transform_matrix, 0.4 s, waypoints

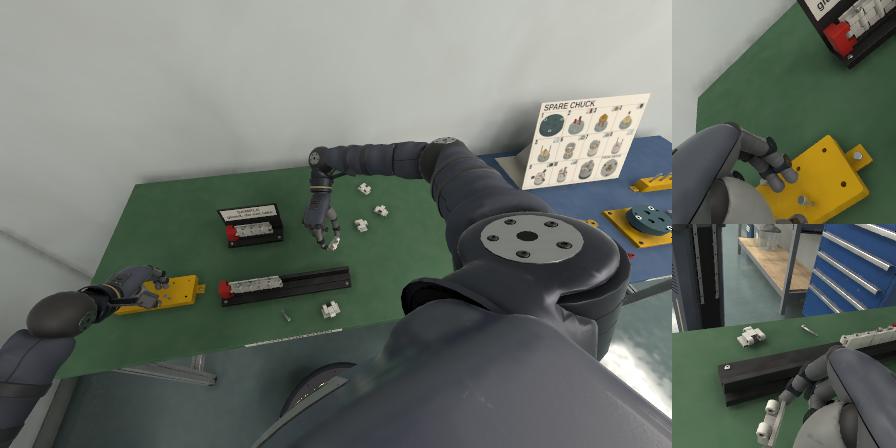R 410 -274 58, -45 -9 -89, -33 94 8, 25, tips 15 20 124, 15 74 126, 6 45 64, -10 42 57, -21 41 52. L 549 152 65, 4 3 -100, -87 49 -2, 26, tips 15 -26 125, 24 -67 125, 6 -67 125, -10 -41 66, -21 -39 59. Base. Head -39 54. Camera 108 -46 650, 46 -37 -81, -63 -78 0
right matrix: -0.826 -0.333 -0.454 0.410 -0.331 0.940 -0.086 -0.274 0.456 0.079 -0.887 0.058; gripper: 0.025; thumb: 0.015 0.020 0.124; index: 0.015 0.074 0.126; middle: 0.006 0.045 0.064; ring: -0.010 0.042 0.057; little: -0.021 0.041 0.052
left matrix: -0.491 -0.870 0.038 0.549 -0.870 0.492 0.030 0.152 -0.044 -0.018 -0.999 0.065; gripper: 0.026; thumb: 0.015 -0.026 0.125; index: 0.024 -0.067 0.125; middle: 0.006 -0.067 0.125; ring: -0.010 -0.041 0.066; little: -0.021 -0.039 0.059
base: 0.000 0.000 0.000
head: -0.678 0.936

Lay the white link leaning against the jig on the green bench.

right matrix: -0.772 -0.346 -0.533 0.416 -0.286 0.938 -0.194 -0.276 0.568 0.003 -0.823 0.039; gripper: 0.010; thumb: 0.015 0.027 0.123; index: 0.016 0.066 0.124; middle: 0.006 0.044 0.064; ring: -0.011 0.043 0.056
left matrix: -0.491 -0.870 0.038 0.549 -0.870 0.492 0.029 0.152 -0.044 -0.018 -0.999 0.066; thumb: 0.015 -0.026 0.124
head: -0.675 0.936
